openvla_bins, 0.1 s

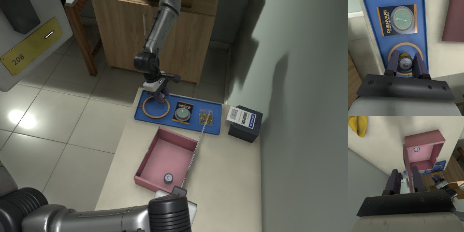R 3 225 566, 6 23 97, -93 -34 14, 30. L -50 -83 943, 30 66 68, -49 72 -49, 33. Base. Camera 856, 7 -53 -85

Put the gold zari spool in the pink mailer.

128 128 128 128 128 128 80 130 139 113 128 132 134 68 128 128 128
